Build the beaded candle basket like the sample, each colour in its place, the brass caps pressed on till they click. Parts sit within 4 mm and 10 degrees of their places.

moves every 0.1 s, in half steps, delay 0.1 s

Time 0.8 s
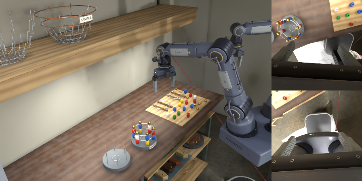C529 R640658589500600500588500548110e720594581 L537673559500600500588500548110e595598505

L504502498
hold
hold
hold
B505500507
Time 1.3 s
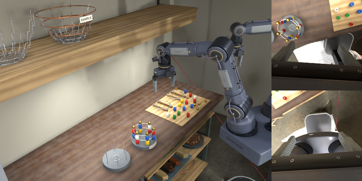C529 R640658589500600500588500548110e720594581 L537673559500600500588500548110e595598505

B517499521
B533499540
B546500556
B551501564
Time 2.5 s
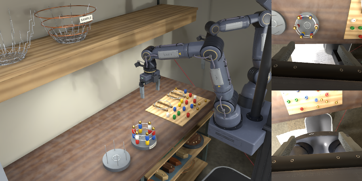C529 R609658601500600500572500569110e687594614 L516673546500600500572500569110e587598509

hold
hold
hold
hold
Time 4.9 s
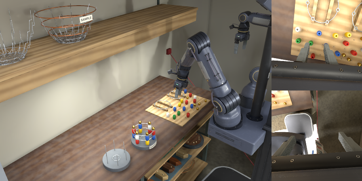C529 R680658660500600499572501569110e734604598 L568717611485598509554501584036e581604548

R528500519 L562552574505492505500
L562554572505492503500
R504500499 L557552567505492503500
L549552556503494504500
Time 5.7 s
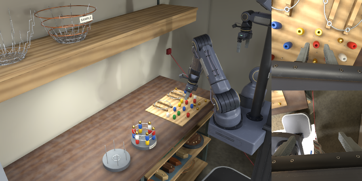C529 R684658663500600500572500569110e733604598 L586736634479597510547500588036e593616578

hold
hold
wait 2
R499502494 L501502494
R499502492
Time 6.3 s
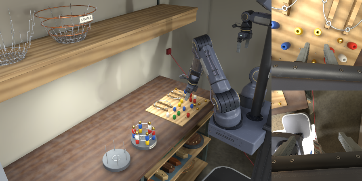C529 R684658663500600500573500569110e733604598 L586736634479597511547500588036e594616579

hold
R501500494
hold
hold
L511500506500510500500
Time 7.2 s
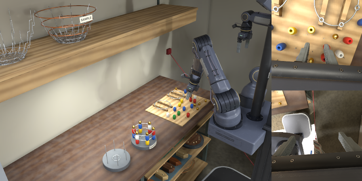C529 R684659663500600500572500569110e733604598 L591737638481597514560500580036e594618581

L521500516500514500500
L514500508
hold
hold
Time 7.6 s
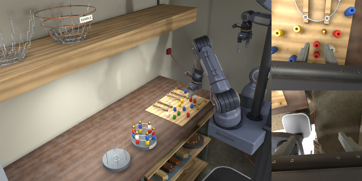C529 R684659663500600500572500569110e733604598 L595736642483597516568500574036e594619582

L499502496
L499506496
L499522496
L499538496
L501542496
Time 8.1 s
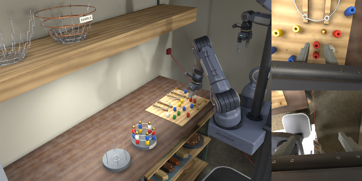C529 R684659663500600500572500569110e733604598 L595739642483597516568500574036e595621584

L502536498
L501522496
hold
hold
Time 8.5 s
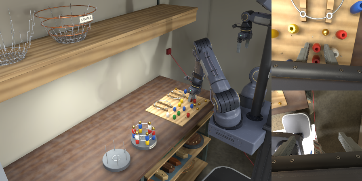C529 R684659663500600500572500569110e733604598 L595745642483597516567500574036e596623587

L500500498500502500474
hold
hold
L501502496
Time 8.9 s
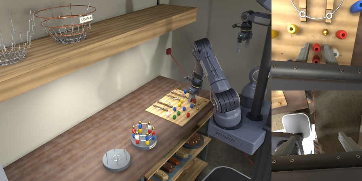C529 R684659663500600500572500569110e733604598 L595745642483597516568500573025e596623587

hold
hold
hold
hold
L501482496
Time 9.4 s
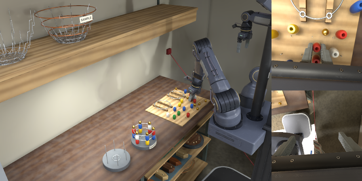C529 R684659663500600500572500569110e733604598 L595745642483597516568500573019e596623587

L499458494
L489430484502498500500
L474420466500496500500
L453430443500496500500
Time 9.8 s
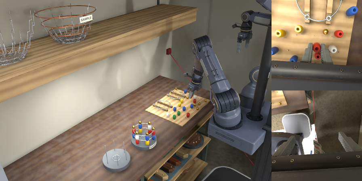C529 R684659663500600500572500569110e733604598 L592732639483597516567500574019e593615578

L435454424500496500500e447470432
L423472412500494500500e445476431
L423480410500494500500e449482434
L420484409e455486433
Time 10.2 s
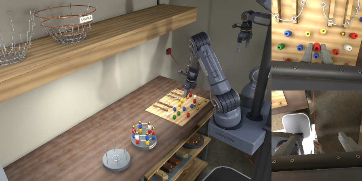C529 R684658663500600500572500569110e733604598 L576724621482597516564499576019e585607561

L425484410500496502500e457490433
L423484410500494502500e461492432
L423482410498494500500
L425484412498494500500
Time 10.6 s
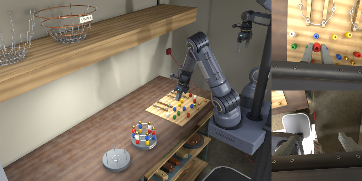C529 R684658663500600500572500569110e733604598 L562721605482597515562500578019e579603544

L423482410
L423482412500496500500
L422482408500494500500
L422482408500494500500
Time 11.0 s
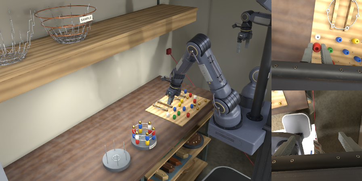C529 R684658663500600500572500569110e733604598 L545717587481597515559499580019e577601527

L423484410500496500500
L421482411498496500500
L423482410498496502500
L423484410500496502500
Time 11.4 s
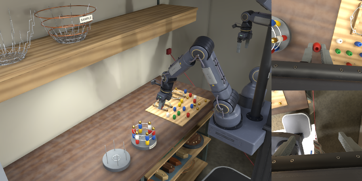C529 R684658663500600500572500569110e733604598 L529713569481597514557500582019e579601516

L423488412500494500500
L423494412
L422500408498496500500
L422506408500496500500
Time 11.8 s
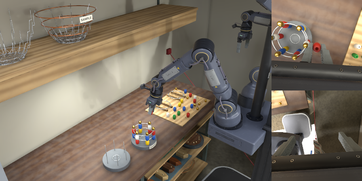C529 R684658663500600500572500569110e733604598 L513711551481597513554500584019e577602511

L422508408500494502500
L422510408
L425510410498496500500
L422510408500496500500
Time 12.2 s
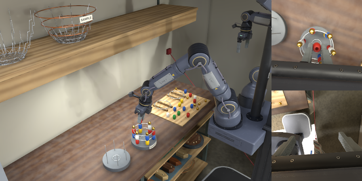C529 R684658663500600500572500569110e733604598 L496713532480597512551500586019e570607507

L423508412500494502500
L423508410500494502500
L423508412
L423510410500496500500e439568478
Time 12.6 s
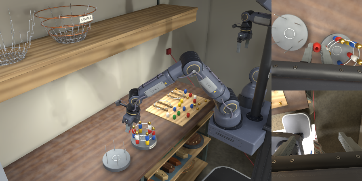C529 R684658663500600500572500569110e733604598 L480715514480597512548499588019e561616503

L425510412498494500500e441574478
L425508410498494502500e440582480
L425508412500496502500
L434506425500496502500
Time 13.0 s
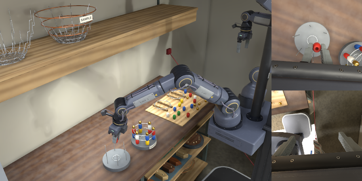C529 R683658663500600500572500569110e733604598 L464716496479597511545499589019e551631497

L446506437500496502500
L463502454
L479502471
L492500487
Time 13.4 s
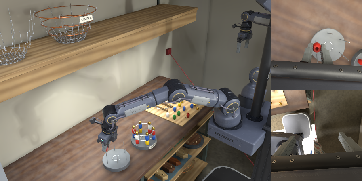C529 R683658662500600500572500569110e733604598 L455717486479597511544499590019e544644495

hold
hold
hold
L511508504
L516516507498500500500
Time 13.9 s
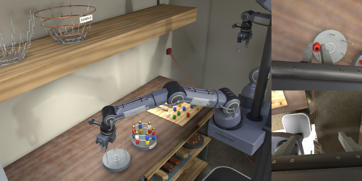C529 R683658662500600500572500569110e733604598 L454718485479597511544500590019e544645495

L515526505
L509538503
L506558499
L504572499
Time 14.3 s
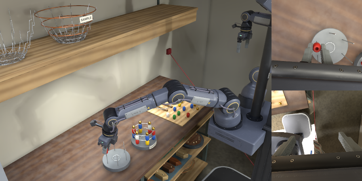C529 R683658663500600500572500569110e733604598 L456724486479597510544500590019e544645494

L504574499
L504564499
L504544499
L504528499500500500516
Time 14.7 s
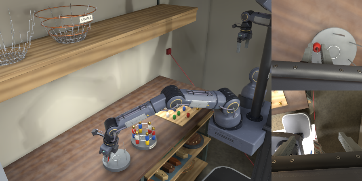C529 R683658663500600500572500569110e733604598 L456738486479597510544500590019e541652494

hold
hold
L504500499
hold
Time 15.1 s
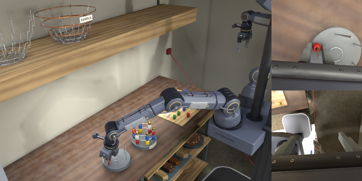C529 R683658662500600500572500569110e733604598 L456740486479597510544500590036e541653494

hold
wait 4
L509498503
L509498504
hold
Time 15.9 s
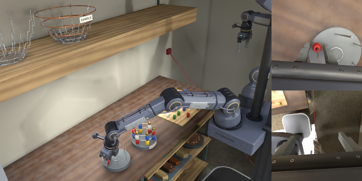C529 R683658662500600500572500569110e733604598 L456740486479597510543500590035e541652494

hold
L504498499
L504482499
L504460499
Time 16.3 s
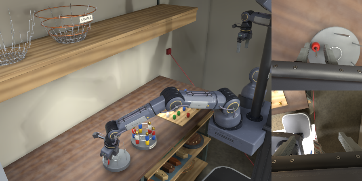C529 R683658662500600500572500569110e733604598 L456738487479597510544500590035e542651494

L504428499
L507404503
L517400517500498500500
L533412535
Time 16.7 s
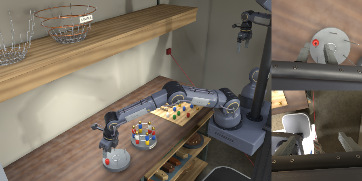C529 R683658662500600500572500569110e733604598 L457722488479597510543500590035e545641495

L553444557500494500500
L568478575500490500500
L577498586500488500500
L577502586502490500500
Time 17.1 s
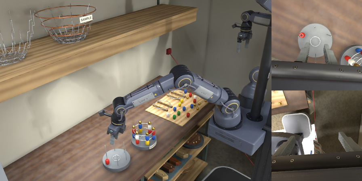C529 R683658663500600500572500569110e733604598 L471715504477597508537501593035e555623501

L577504586502490500500
L577504588500490500500
L574504584500488500500
L575502586502488498500
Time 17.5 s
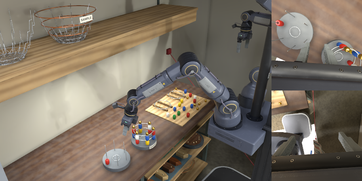C529 R683658663500600500572500569110e733604598 L484715520477597507530501595035e564612507

L577502586502488498500
L577502586500490500500
L576504586500490500500
L574504584500488500500
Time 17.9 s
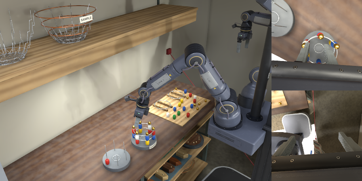C529 R684658663500600500572500569110e733604598 L500715538476597505523500597035e571606514

L572504584500488498500
L572504584500488498500
L575506586502488500500
L575510586502488500500
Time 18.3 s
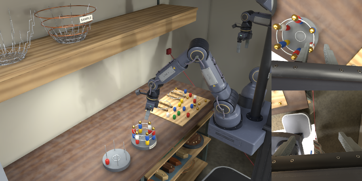C529 R684658663500600500572500569110e733604598 L516716558476597503513500599035e575603521

L574516584500488500500e493504560
L572522583500488500500
L574526584502488500500
L572526583502488500500
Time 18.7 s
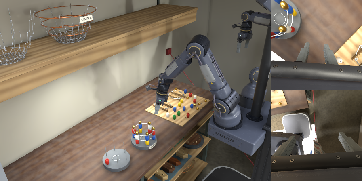C529 R684658663500600500572500569110e733604598 L529720574476597501506500600035e577602532

L574526584500488500500
L572526583500490500500
L572526581500490500500
L572528581502488500500
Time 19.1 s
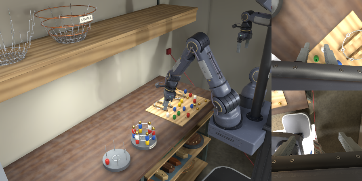C529 R684658663500600500572500569110e733604598 L544725591476597499499501600035e581604549

L572530583502488500500
L569530579502488500500
L559532567500490500500
L548534552500492500500
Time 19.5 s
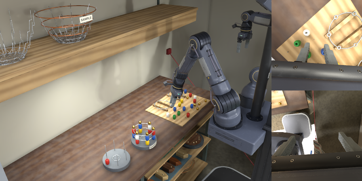C529 R684659663500600500572500569110e733604598 L557731608476597497490500600035e588609566

L530530529
L514524512502498500500
L504514501
hold
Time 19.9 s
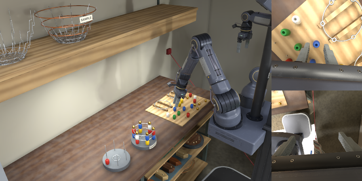C529 R684659663500600500572500569110e733604598 L561736612476597497488500599035e590612572

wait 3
L499502496
L497502494
L497502494
hold
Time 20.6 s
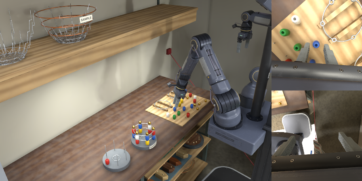C529 R684659663500600500572500569110e733604598 L561736612476597497488500599035e590612572

hold
L502522498
L502540498
L501546496
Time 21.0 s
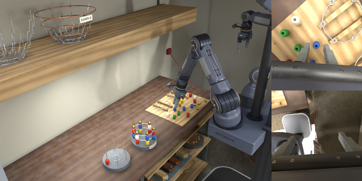C529 R684658663500600500572500569110e733604598 L561739612476597497488500599035e590615575

L501536496
L501522496
hold
hold
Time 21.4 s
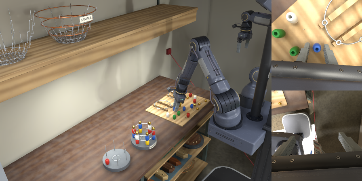C529 R684659663500600500572500569110e733604598 L561745612476597497488500599035e590618579

L502500498500500500474
hold
hold
hold
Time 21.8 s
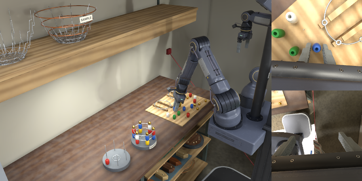C529 R684659663500600500572500569110e733604598 L561745612476597497488500599021e590618578

hold
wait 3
L499484496e478500490
L499460494
L489432486
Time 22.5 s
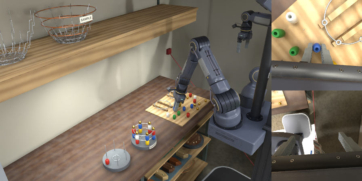C529 R684659663500600500572500569110e733604598 L561743612476597497488500599020e589615575

L479416473
L457424451
L439446432
L425464420
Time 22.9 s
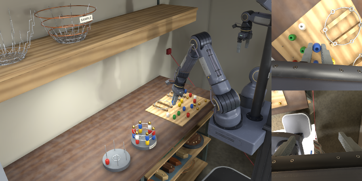C529 R684659663500600500572500569110e733604598 L555727605476597497488500599020e585606559

L422470417
L422472417
L422472415
L424472416
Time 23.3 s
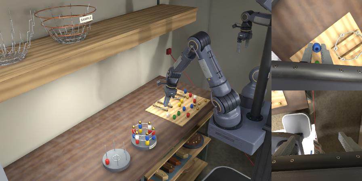C529 R684659663500600500572500569110e733604598 L538720589476597497488500599020e580602543

L424472418
L422472419
L424472418
L422476417
